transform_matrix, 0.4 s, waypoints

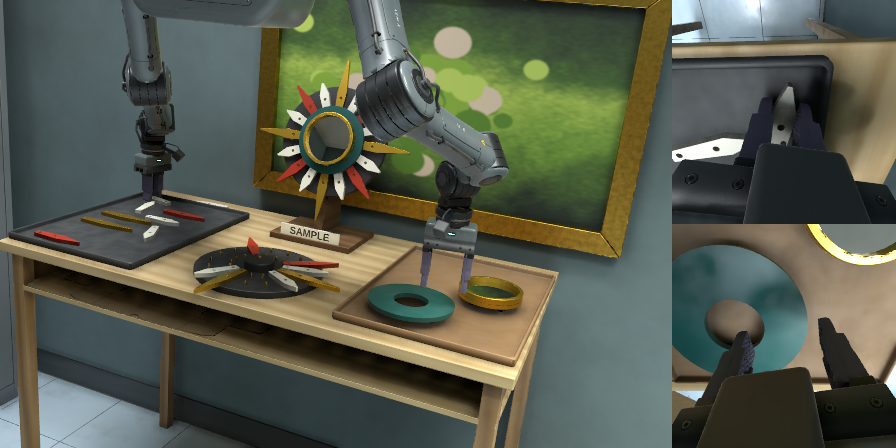R 135 -440 877, 0 0 -100, 21 -98 0, 65. L 435 495 820, 0 0 -100, 98 -19 0, 24. Base. Camera -1137 -743 1358, 88 38 -28, 41 -91 9
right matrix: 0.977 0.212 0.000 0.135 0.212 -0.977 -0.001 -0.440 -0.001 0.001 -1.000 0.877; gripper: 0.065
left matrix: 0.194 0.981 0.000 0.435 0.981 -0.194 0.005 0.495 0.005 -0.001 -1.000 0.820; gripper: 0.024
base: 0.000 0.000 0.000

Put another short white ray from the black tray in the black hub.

right matrix: 0.977 0.212 0.000 0.135 0.212 -0.977 -0.001 -0.440 0.000 0.001 -1.000 0.877
left matrix: 0.194 0.981 0.000 0.431 0.981 -0.194 0.004 0.488 0.004 -0.001 -1.000 0.848; gripper: 0.014
